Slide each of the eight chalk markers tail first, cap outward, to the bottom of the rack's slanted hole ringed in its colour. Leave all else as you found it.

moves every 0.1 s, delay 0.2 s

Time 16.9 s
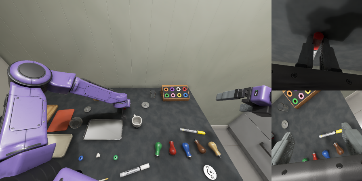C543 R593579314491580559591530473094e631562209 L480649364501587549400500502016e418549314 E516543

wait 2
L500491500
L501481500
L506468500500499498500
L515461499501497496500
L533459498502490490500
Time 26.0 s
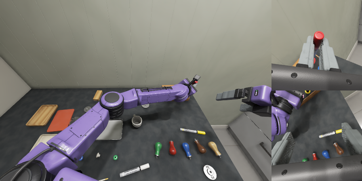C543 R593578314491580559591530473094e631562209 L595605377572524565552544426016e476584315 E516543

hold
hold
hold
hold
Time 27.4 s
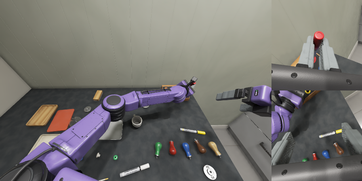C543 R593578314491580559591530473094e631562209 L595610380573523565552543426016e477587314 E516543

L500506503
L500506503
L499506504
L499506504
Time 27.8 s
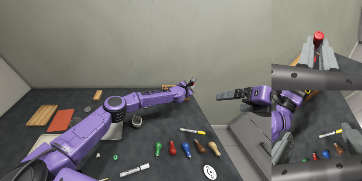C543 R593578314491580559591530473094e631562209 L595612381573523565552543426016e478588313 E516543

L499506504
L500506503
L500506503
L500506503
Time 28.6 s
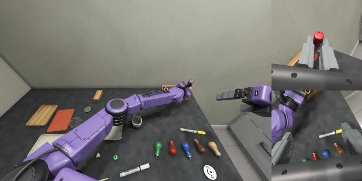C543 R593578314491580559591530473094e631562209 L595616383573523565552543426016e480591312 E516543

hold
hold
hold
hold
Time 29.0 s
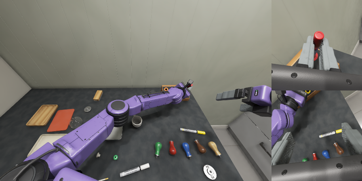C543 R593578314491580559591530473094e631562210 L595617384573522564552543426016e481592311 E516543

L500502501499500501514
L500501501
hold
hold
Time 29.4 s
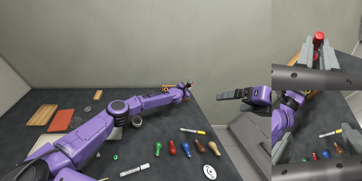C543 R593578314491580559591530473094e631562210 L595618384573522565552543426030e481592311 E516543

hold
hold
hold
hold
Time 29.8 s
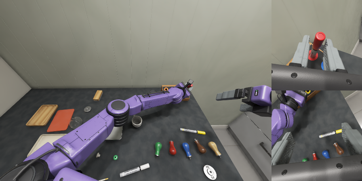C543 R593578314491580559591530473094e631562210 L595617384573523564552543426030e481591311 E516543

hold
hold
E508504
E531515
E561530
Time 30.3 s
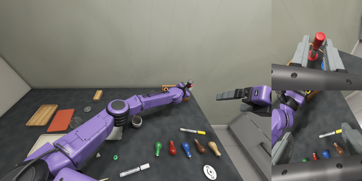C543 R593578314491580559591530473094e631562209 L595617384573523564551543426030e481591311 E516543

E583541
E585541
E564531
hold
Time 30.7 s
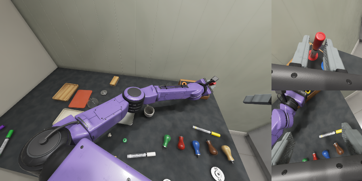C550 R611576291505580559582530452094e622559180 L629615358586523545532543416030e501589314 E530550

hold
hold
hold
hold
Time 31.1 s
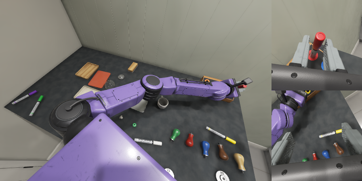C555 R619574272515580557573530438094e612558161 L649614335593523530518543412030e516587314 E540555

hold
L495498498
L489497496
L480495494e480504526
L472495491e472502532
L461497484499500503500e467497537
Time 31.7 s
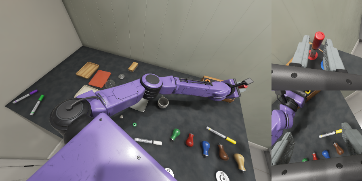C555 R619574272515580557573530438094e612558161 L648613334593523530517543412030e514587316 E540555

L450500477498499507516e465489538
L442505471497499514500
L438509468496498521500
L437512468495498527500
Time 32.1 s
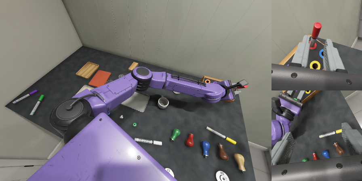C555 R619575272515580557573530438094e612558161 L637612330592526530517543411030e504587328 E540555

L437514468494497531500
L437514468493497533500
L436514467493497534500
L435513467493497535500
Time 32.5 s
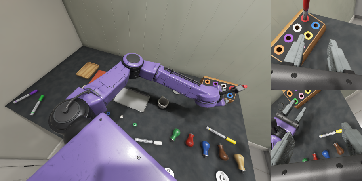C555 R619575272515580557573530438094e612558161 L616615319581550530508542409046e495575336 E540555

L435512467493497535500e500472496
L435511466493497535500
L434510466493497535500
L434509465493497535500
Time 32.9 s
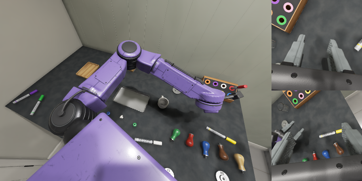C555 R619575272515580557573530438094e612558161 L595619309556578528496536407046e493563337 E540555

L433508466493496535500
L433508465493496535500
L433507465493496535500
L433506465493497535500
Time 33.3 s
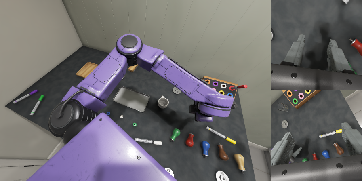C555 R619575272515580557573530438094e612558161 L573623298521595522488525404046e495556334 E540555

L433505465493497534500
L432505464493497532500
L432505463493497530500
L437506466495497524500
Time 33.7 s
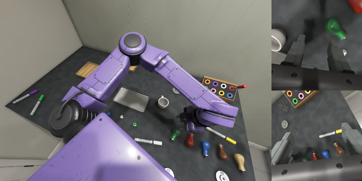C555 R619575272515580557573530438094e612558161 L550625286482597515484512402046e498554331 E540555

L445507470496498517500
L459511476498499510500
L474514482499499506500
L488515489
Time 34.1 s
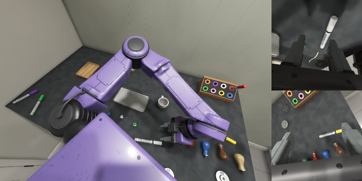C555 R619575272515580557573530438094e612558161 L529627275455589509485502401046e500558331 E540555

L497513495
L501509498
hold
hold
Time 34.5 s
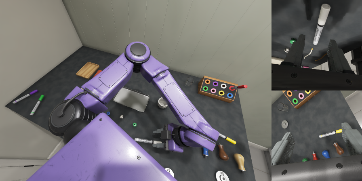C555 R619575272515580557573530438094e612558161 L523631270451587508486501401046e501562331 E540555

L500500500
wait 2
L502507499
L504514497499500500500
L506522496
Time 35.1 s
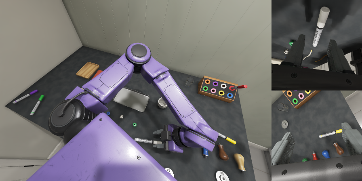C555 R619575272515580557573530438094e612558161 L523633270450586507486500401046e502563331 E540555

L508525496
L508523497
L506519498500500499486
L504513498
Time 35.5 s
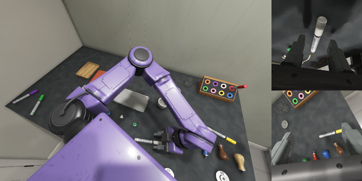C555 R619575272515580557573530438094e612558161 L525639269450586507486499401046e504567329 E540555

L503508499
L501504500
hold
hold
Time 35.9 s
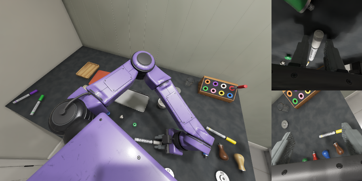C555 R619575272515580557573530438094e612558161 L527644268451587507486500401032e506570328 E540555

L500500500500500500468
hold
hold
hold
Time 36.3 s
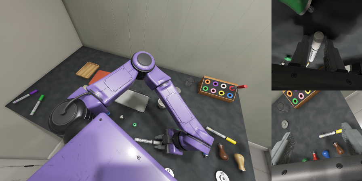C555 R619575272515580557573530438094e612558161 L527645268451587507486500401030e506570328 E540555

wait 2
L500491500
L501481500
L506469504500500499500
L514462509501501497500
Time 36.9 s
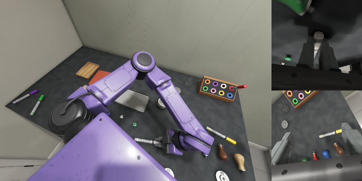C555 R619575272515580557573530438094e612558161 L527644268451587507486500401016e506570328 E540555

L531462520502501492500
L547466530504501485500
L558472537506501477500
L562475539508502471500
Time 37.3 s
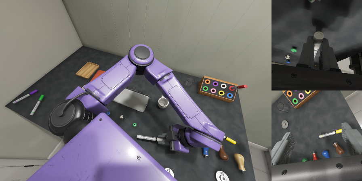C555 R619575272515580557573530438094e612558161 L530634270453588507485500401016e504562329 E540555

L562477539509502468500e484486508
L562478538509502466500e484491509
L562478538508502466500
L563478538509502465500
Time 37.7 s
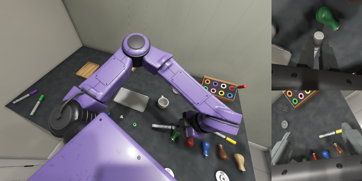C555 R619575272515580557573530438094e612558161 L551624283481597515486513402016e500553330 E540555

L563477538509502465500
L563477538509502465500
L562476538509502466500
L562475538509502466500
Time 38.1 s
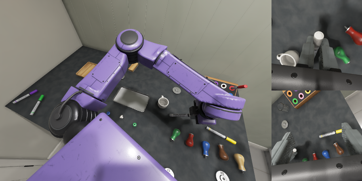C555 R619574272515580557573530438094e612558161 L572616296520595525491527404016e495552333 E540555

L561475538509502465500
L561475538508503465500
L561475538508503467500
L561476538508503469500e507530502
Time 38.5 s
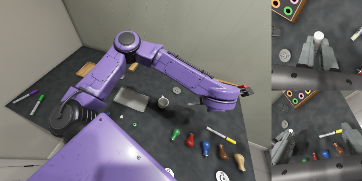C555 R619574272515580557573530438094e612558161 L593608309554577533502538407016e493555335 E540555

L557480536506502476500
L550486533505501483500
L539496527503501490500
L528506520
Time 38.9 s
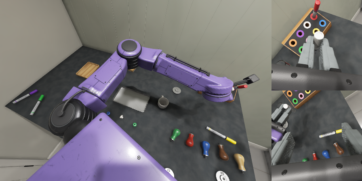C555 R619574272515580557573530438094e612558161 L613600322578551537514543411016e495564336 E540555

L518511513
L511512509
hold
hold
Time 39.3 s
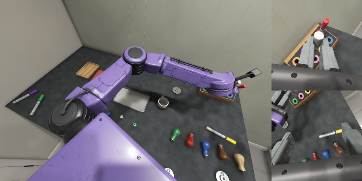C555 R619575272515580557573530438094e612558161 L625600330582543537517544412016e499569333 E540555

hold
hold
L503499500500501497500
L507498501500502495500
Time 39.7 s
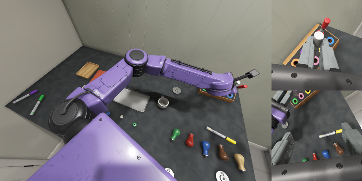C555 R619575272515580557573530438094e612558161 L626602331582543537517544412016e500570333 E540555

L513496501501503492500
L518495502502505489500
L521495502502506487500
L520497503502506487500
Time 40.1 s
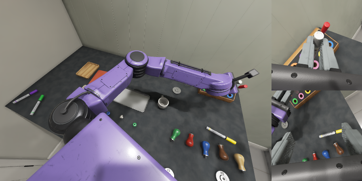C555 R619574272515580557573530438094e612558161 L629601331585538535517543411016e501572333 E540555

L515501504502505489500
L509506505502503492500
L504508505501502495500
L502507504
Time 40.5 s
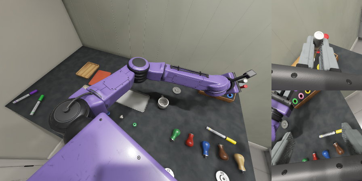C555 R619575272515580557573530438094e612558161 L635600332592525530518543411016e502578331 E540555

hold
hold
hold
hold
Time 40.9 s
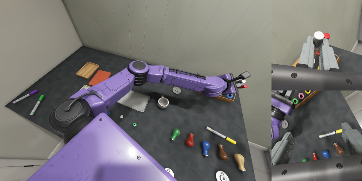C555 R619575272515580557573530438094e612558161 L636602334593522529518543411016e502582330 E540555

L500501501
L500503502501500500500
L500505502
L500506503
L501506503
L501506503
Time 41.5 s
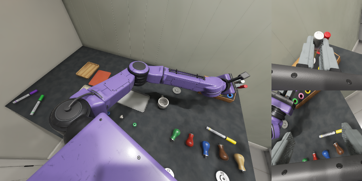C555 R619575272515580557573530438094e612558161 L636604334593522530518543412016e502583330 E540555

L501506503
L501506503
L501506503
L501506503
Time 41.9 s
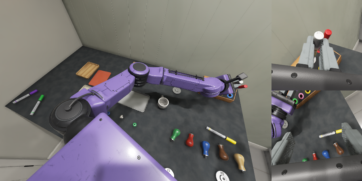C555 R619575272515580557573530438094e612558161 L636606335593522530518543412016e502584330 E540555

L501506503
L501506504
L502506504
L502506504
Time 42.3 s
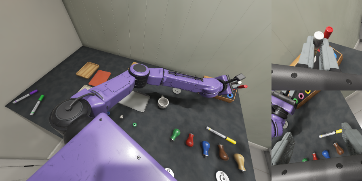C555 R619575272515580557573530438094e612558161 L637608336593522530518544412016e503586329 E540555

L501506503
L501506503
L501506503
L501506503
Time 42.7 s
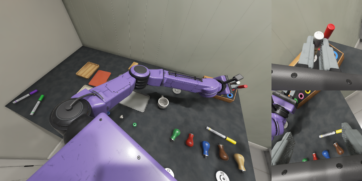C555 R619574272515580557573530438094e612558161 L638610338593522530518543412016e503587329 E540555

L501506503
L501506503
L501506503
L501506503
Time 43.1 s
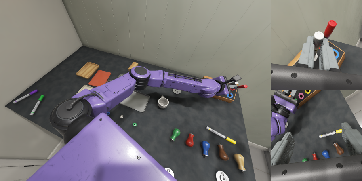C555 R619575272515580557573530438094e612558161 L638612339593522530518543412016e504588328 E540555

L501505503
hold
hold
hold
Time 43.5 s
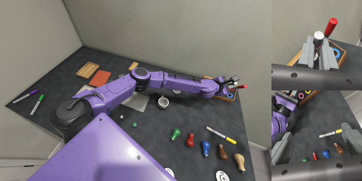C555 R619574272515580557573530438094e612558161 L638613340593521530518543412016e504589327 E540555

L501502501500500501514
L501501501
L501500500
hold
hold
